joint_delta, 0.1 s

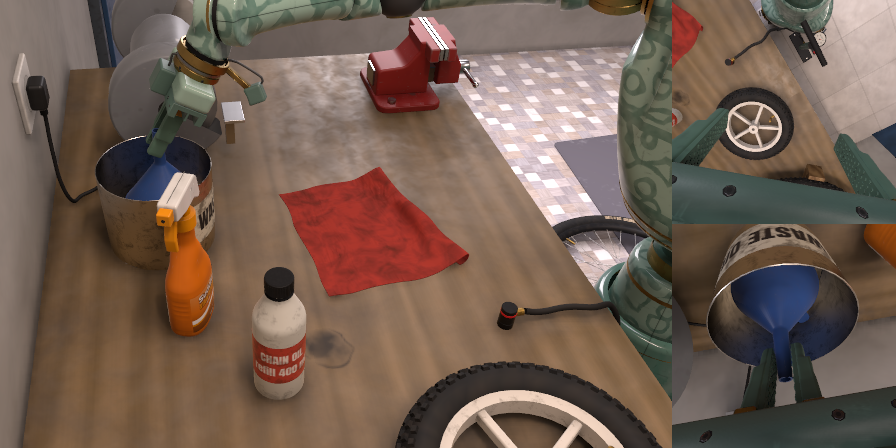R joints 66 67 -47 58 81 -83 53, 543 -690 166, 37 -34 -87, 67 74 -1, 16. L joints 137 8 -96 79 -92 121 -150, 412 -4 431, 0 0 -100, 0 100 0, 110. Torso joints 341. Camera 1119 -65 723, -66 -38 -64, -54 84 5

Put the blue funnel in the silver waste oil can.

R459491497486482560487495
